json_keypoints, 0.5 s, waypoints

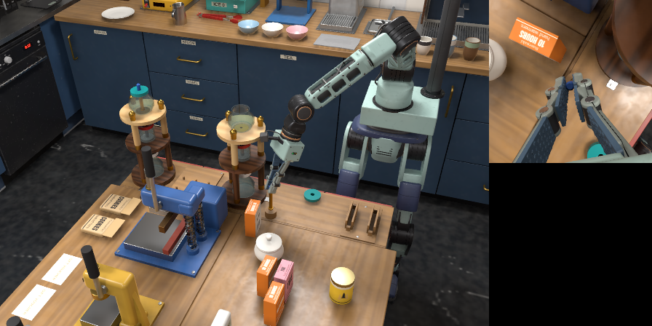R 573 -302 126, 24 -24 -94, -71 -70 0, 10. Base. Camera 1776 89 1172, -74 -30 -60, -35 94 -3
{"arm": {"points": [543.7, -272.7, 238.3, 583.7, -291.4, 125.6, 562.1, -312.7, 125.6]}, "base": [0.0, 0.0, 0.000]}

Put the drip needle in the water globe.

{"arm": {"points": [535.1, -287.2, 417.7, 571.5, -309.4, 305.1, 557.2, -323.5, 305.0]}, "base": [0.1, 0.0, 0.000]}
